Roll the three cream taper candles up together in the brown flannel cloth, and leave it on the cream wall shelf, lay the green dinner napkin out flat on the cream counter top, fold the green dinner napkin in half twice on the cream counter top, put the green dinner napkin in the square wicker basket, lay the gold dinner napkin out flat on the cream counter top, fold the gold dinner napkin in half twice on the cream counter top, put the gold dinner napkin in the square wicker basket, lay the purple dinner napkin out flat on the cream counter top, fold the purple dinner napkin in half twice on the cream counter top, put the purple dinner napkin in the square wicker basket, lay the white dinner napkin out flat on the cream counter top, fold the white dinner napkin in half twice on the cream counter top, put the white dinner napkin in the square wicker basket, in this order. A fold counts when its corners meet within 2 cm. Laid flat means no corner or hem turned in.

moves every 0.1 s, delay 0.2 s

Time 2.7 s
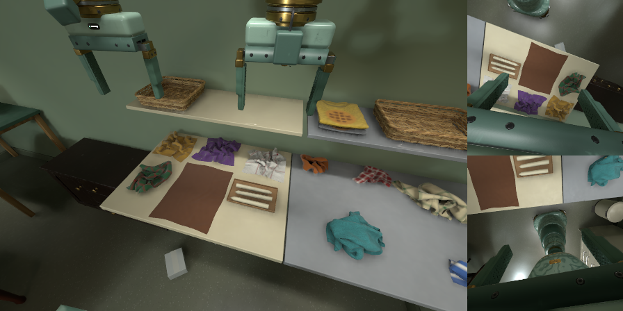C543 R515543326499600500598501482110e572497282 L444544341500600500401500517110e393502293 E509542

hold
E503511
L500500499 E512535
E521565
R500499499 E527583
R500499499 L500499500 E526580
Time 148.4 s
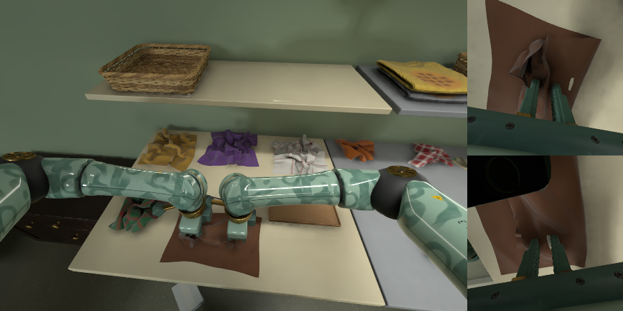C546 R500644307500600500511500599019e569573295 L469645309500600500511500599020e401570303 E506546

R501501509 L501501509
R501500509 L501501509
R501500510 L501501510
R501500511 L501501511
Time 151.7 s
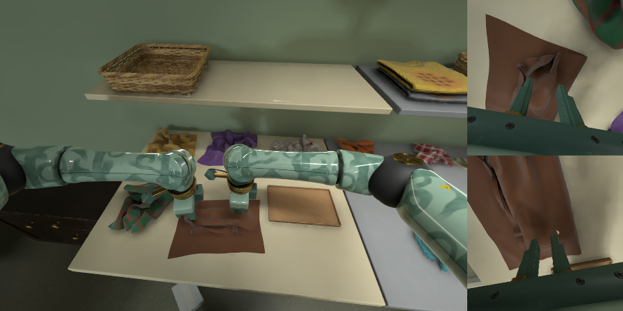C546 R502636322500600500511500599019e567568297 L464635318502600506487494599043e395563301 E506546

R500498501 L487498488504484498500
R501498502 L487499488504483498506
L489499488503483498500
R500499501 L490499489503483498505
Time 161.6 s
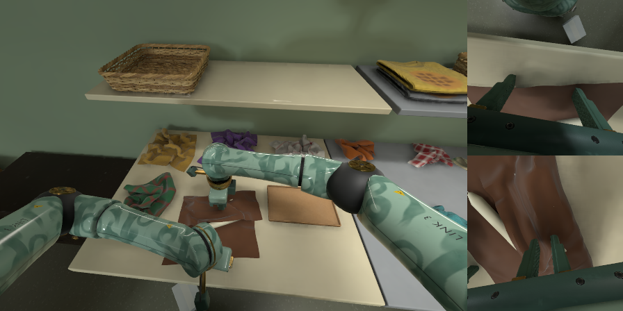C546 R487641328500600500510500599019e550572296 L480650288502599516402499521090e409588296 E506546

R500505500
R501502502
R501502505
R501502507
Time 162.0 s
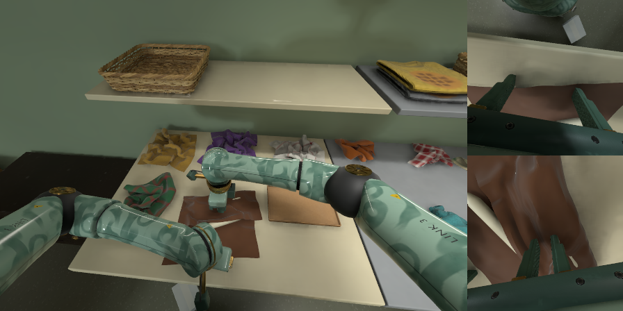C546 R487644328500600500511500599019e549573296 L480650288502599516402499521090e409588296 E506546

R501502509
R501502510
R501502510
R501502510
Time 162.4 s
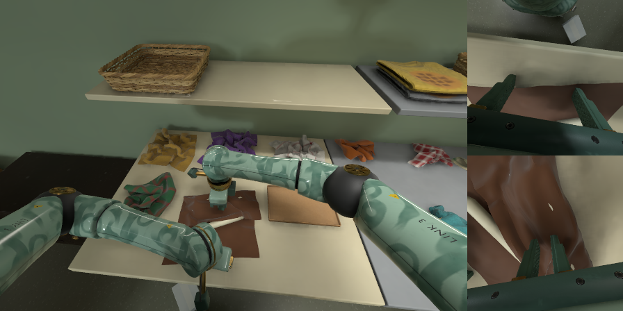C546 R487644331500600500511500599018e548573296 L480650288502599516402499521090e409588296 E506546

R501502509
R501502508
R501501506
R501501504
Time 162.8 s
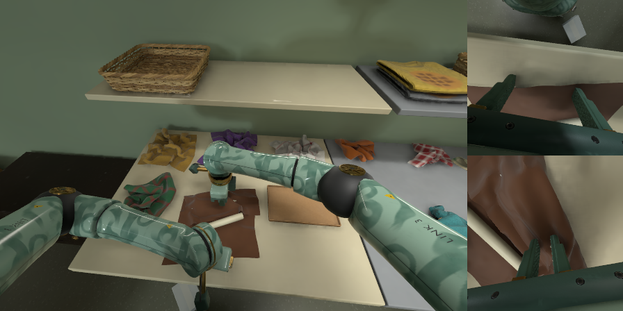C546 R488644335500600500510500599019e546573296 L480650288502599516402499521090e409588296 E506546

hold
R500501501
hold
hold
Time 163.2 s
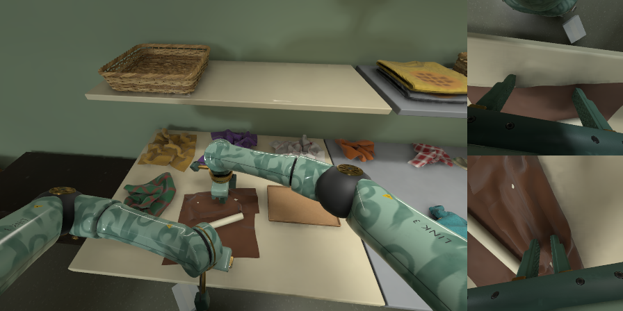C546 R488645336500600500510500599019e545573295 L480650288502599516402499521090e409588296 E506546

hold
R500499500 L499500499
R500497500 L499497499
R500493499 L499491500
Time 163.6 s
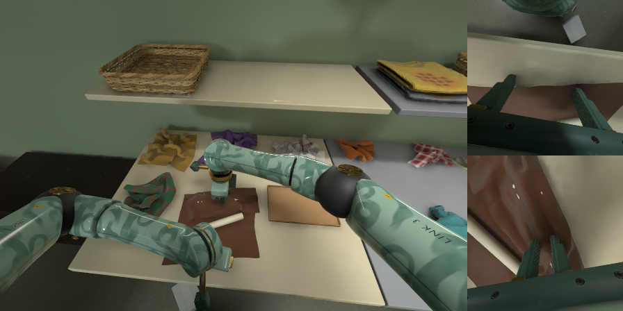C546 R488645337500600500510500599019e545573295 L480650288502599516402499521090e409588296 E506546

R500490499 L498487500
R500489498 L498485501
R500490498500500500503 L497485501
R500492498 L497487501
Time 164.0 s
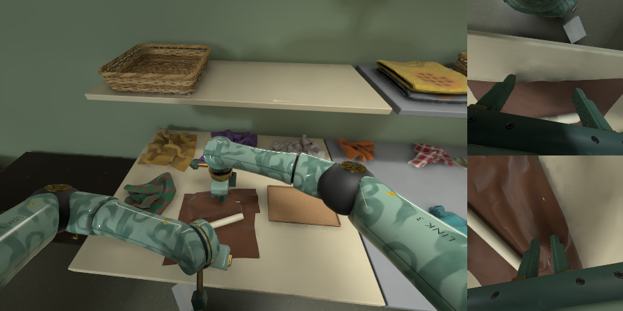C546 R488641336500600500511500599019e546572296 L479646288503599515402500521090e408587296 E506546

R500494498500499500504 L497490501500501500495
R500496496500498500500 L495492501499503501500
R500497495500497500500 L493493502499505501494
R500498494500497500500 L492494502499506501500
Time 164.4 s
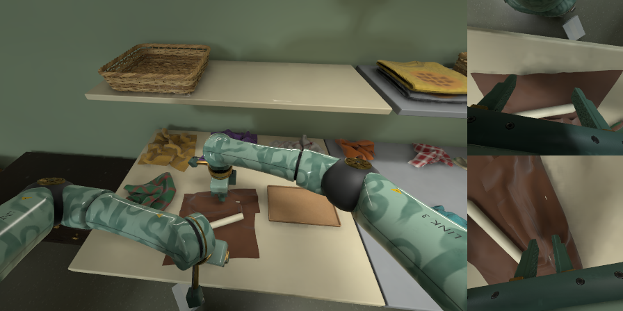C546 R488638335500600500510500600023e547570297 L478640289504599515402500522085e406583298 E506546

R499498492500496500505 L490495501499507501496
R499498491500496500500 L488495502499507501500
R499498490500495500500 L486495503498507501496
R499498489500495500500 L485496503498508501500
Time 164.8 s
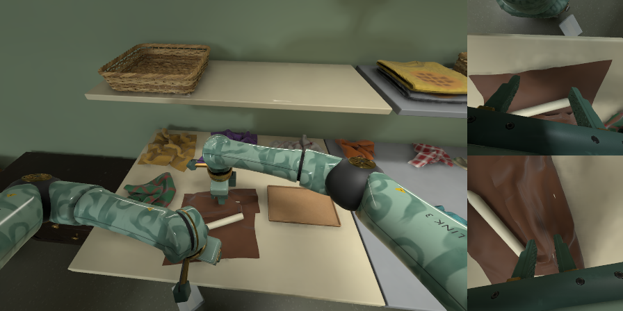C546 R488637332500600500504500600028e549570297 L474638290504599513405499531077e402580298 E506546

R499498488499495500505 L484496503498509501496
R498498488499495500500 L483496503498509502500
R498498489500495500500 L483496503498509502496
R499499489500495500500 L483496504498509501500
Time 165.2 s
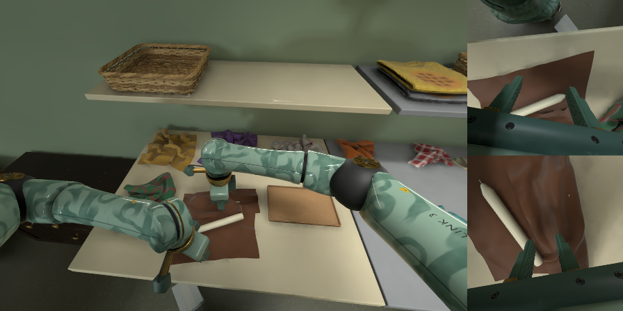C546 R487637328499600500497500600033e551570297 L467636291504599510410499543069e395576296 E506546

R499499489500494500504 L482496504498510501496
R499499489500495499500 L482497504498510502500
R498499490500495499500 L482497504498510502496
R498500491500495500500 L483497504498510501500
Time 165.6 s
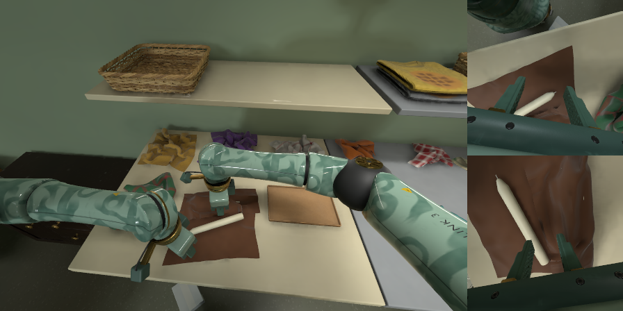C546 R486636323500600500489500599037e553570297 L459634293503600506417499556061e387572292 E506546

R498501492500496500500 L484497504498510501496
R498502492499497500500 L485497505499511502500
R498502492499496500500 L486497505498511502497
R498503492500496500500 L487497505498511501500
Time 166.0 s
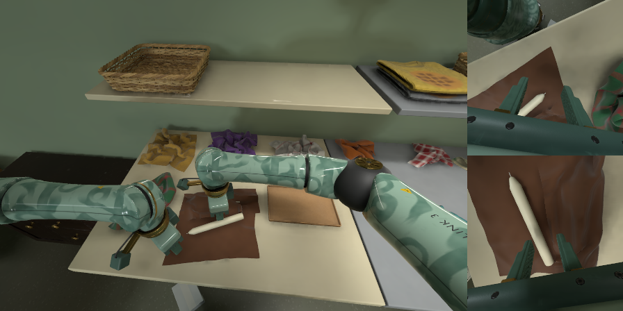C546 R485637320500600500482500598037e553570297 L452633295502600503427499568053e381568288 E506546

R497504493500496500500 L489497505498511501500
R496505493500496500500 L490497506499513501500
R497506494500496500500 L491497509500515501500
R498506495500497500500 L491497512500517500500
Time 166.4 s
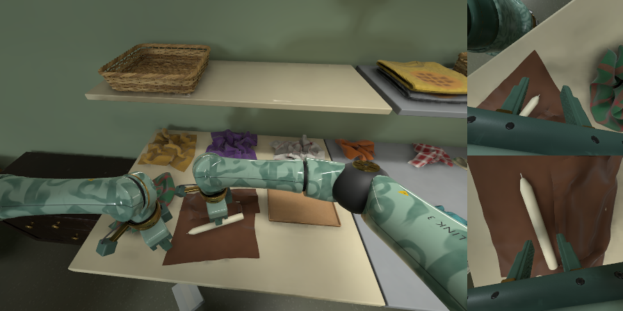C546 R484638317500600500476500597037e552571297 L447632298500600500439500580050e377565286 E506546

R499505496500498500500 L492497513500518500500
R499505497500498501500 L492498514501519500500
R499506499 L492498516501519501500
R500507500 L493497515500518501500
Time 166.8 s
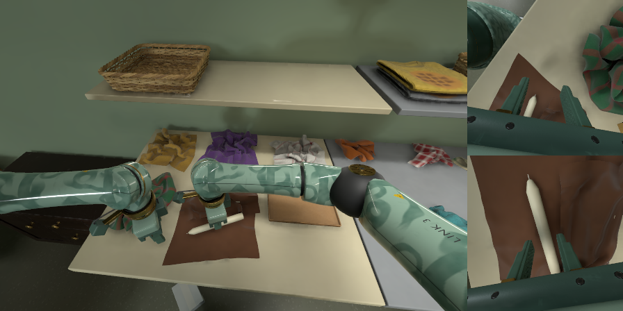C546 R483641315500600500472500596037e551573296 L443631303500600500462501593050e375563284 E506546

R500508500 L494497514500518500500
R500508499 L494498513500517500500
R500508499 L495498512501516500500
R500508500 L497499509501514500500
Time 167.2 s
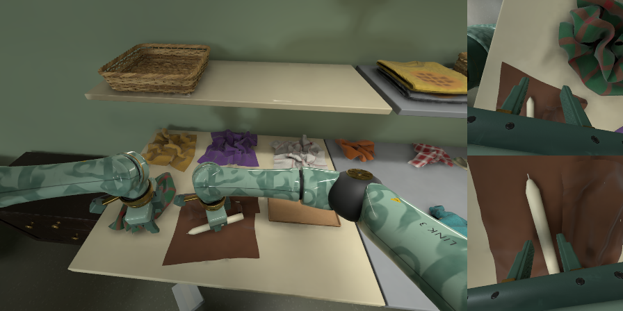C546 R483644315500600500472500596037e551575295 L440630309500600500489500599050e375562284 E506546

R500508500 L498499506500512500500
R500506499 L499499503500507500500
R500504499 L500499501500503500500
R500503500
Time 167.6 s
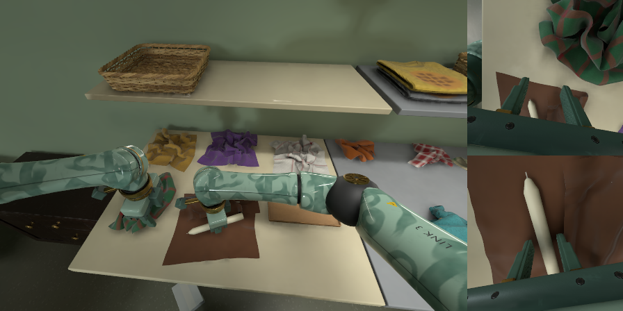C546 R483648315500600500472500596037e550577294 L439630313500600500509500600050e375561284 E506546

hold
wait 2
R500499499500500500496
hold
hold
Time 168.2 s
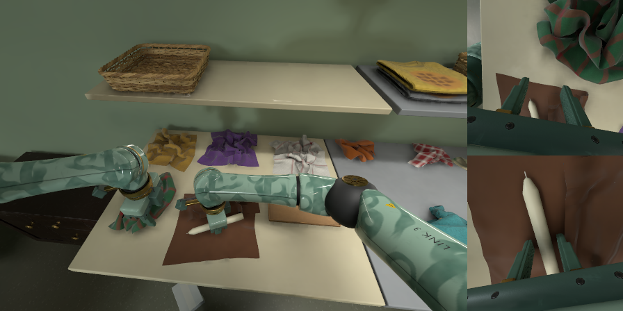C546 R483649315500600500472500596037e550578293 L439630313500600500510500599050e375561284 E506546

R500500500500500500496
hold
R500500500500500500496
hold
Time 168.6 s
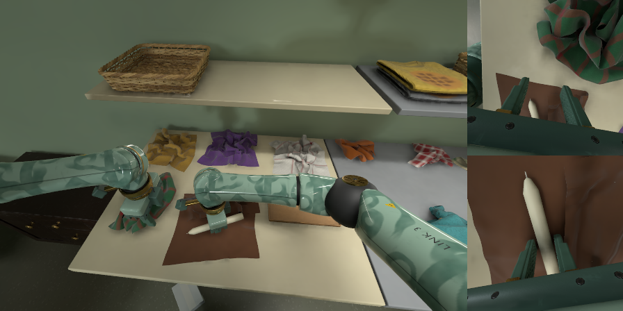C546 R483649315500600500472500596029e550578293 L439630313500600500510500599050e375561284 E506546

R501499499500500500496
hold
R500500500500500500496
hold
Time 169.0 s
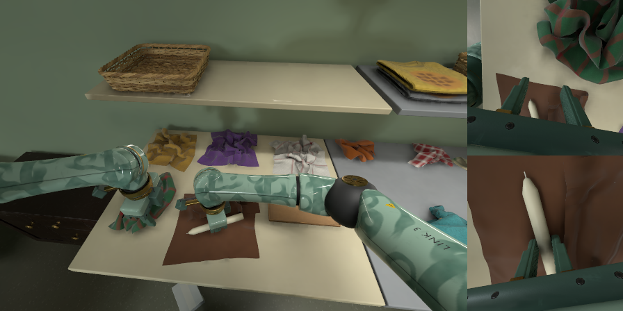C546 R483649315500600500472500596022e550578293 L439630313500600500510500599050e375561284 E506546

R500499500500500500496
hold
hold
R500500499
hold
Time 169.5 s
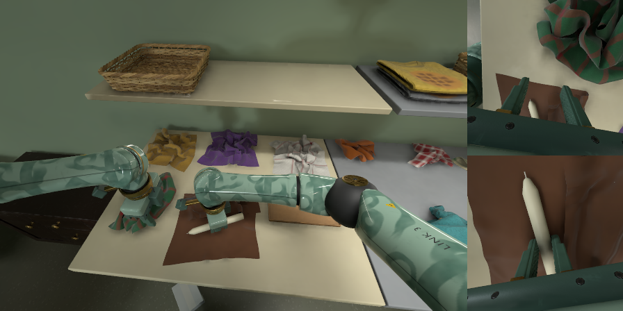C546 R483649315500600500472500596021e550578293 L439630313500600500510500599050e375561284 E506546

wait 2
R500497500
R500494500
R500491501
R500489501
R501489501
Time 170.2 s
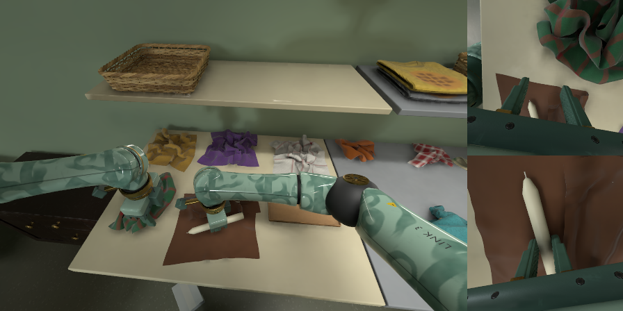C546 R483648315500600500472500596021e550578294 L439630313500600500510500599050e375561284 E506546

R501491502
R500495504500502500500
R499497505500504500500
R499498507500506500500
